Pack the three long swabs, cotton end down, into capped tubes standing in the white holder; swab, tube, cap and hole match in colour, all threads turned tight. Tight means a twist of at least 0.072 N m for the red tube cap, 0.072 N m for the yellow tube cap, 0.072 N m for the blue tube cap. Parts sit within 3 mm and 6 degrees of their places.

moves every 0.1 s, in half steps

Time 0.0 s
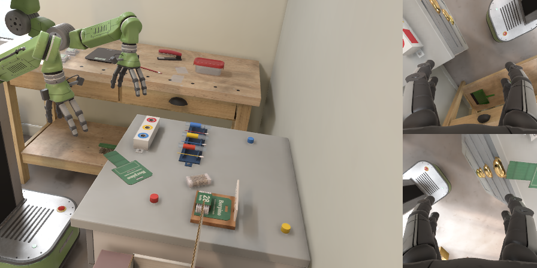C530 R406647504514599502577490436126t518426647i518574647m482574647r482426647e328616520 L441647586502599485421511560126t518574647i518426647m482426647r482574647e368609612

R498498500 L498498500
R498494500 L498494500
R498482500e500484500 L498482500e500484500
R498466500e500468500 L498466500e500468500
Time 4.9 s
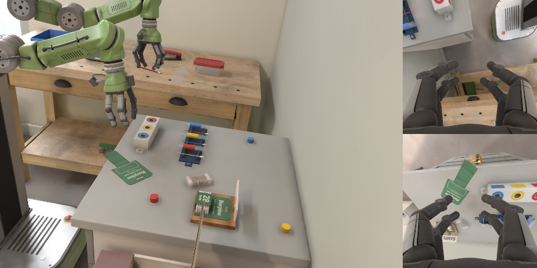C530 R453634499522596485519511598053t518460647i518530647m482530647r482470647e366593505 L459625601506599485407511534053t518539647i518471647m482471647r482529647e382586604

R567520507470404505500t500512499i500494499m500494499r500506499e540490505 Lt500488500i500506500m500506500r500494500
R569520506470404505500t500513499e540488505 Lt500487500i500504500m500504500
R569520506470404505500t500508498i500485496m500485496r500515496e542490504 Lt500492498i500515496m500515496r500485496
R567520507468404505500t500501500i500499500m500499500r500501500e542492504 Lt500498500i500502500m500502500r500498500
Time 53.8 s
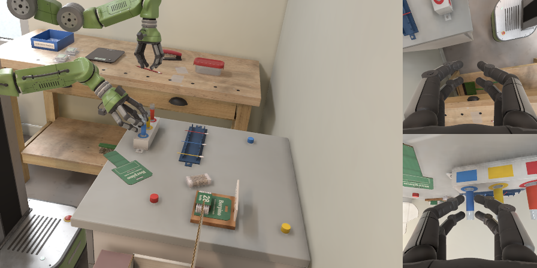C530 R463648517579557476530500596019t518482646i518517646m482518646r482482646e342615504 L459625601506599485407511534025t518521647i518480647m482480647r482520647e382586604

Rm500502500
hold
hold
hold
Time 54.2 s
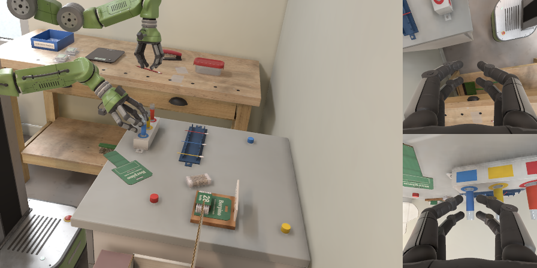C530 R463648517579557476530500596023t518481646i518519646m482520646r482481646e342615504 L459625601506599485407511534025t518521647i518480647m482480647r482520647e382586604

hold
hold
hold
hold
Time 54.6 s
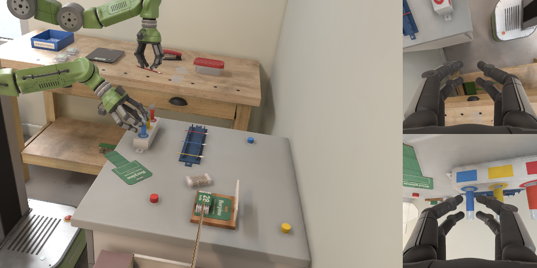C530 R463648517579557476530500596023t518481646i518520646m482520646r482481646e342615504 L459625601506599485407511534025t518521647i518480647m482480647r482520647e382586604

R498486500t500504500i500496500m500496500r500504500
R500470502t500502499i500496499m500496499r500504499
R505446505496498501500t500505498i500492497m500492497r500508497
R512426509491492504500t500500501i500501500m500501500r500499500
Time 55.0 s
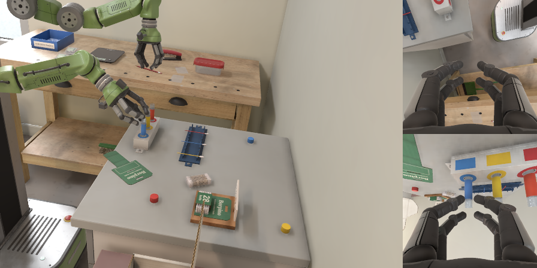C530 R464642518579557476529501596016t518484645i518515645m482515645r482485645e343614504 L459625601506599485407511534025t518521647i518480647m482480647r482520647e382586604

R524420513478482511500t500502500i500497500m500497500r500503500
R530426514463468517500t500504499i500495499m500495499r500505499
R536446514446454525500t500500501i500501501m500501501r500499501
R538466514435444530500t500503499i500498499m500498499r500502499
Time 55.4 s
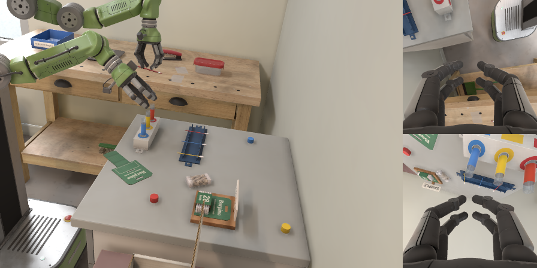C530 R471627521576561478499534594011t518486646i518513645m482513645r482487645e352609508 L459625601506599485407511534025t518521647i518480647m482480647r482520647e382586604

R542484515429436531500t500498501i500503502m500503502r500497502
R545496518429432531500r500498501e555470516
R548504520431430529500
R550510521433428528500
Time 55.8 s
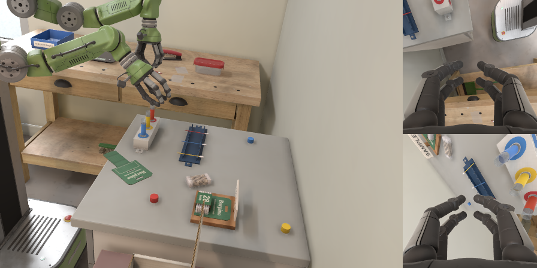C530 R481627525571568482449568553014t518485646i518515647m482515647r482485646e364603511 L459625601506599485407511534025t518521647i518480647m482480647r482520647e382586604

R553522525432428526500
R555526526434426526500
R553534526434424526500
R552536529436422523500
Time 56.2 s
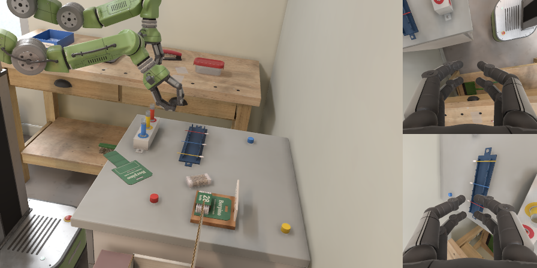C530 R494633531566573485425564482014t518485646i518515647m482515647r482485646e377597516 L459625601506599486407511534025t518521647i518480647m482480647r482520647e382586604

R546544530438420523500
R544546529441420522500
R537548526441418520500
R531548526443418520500
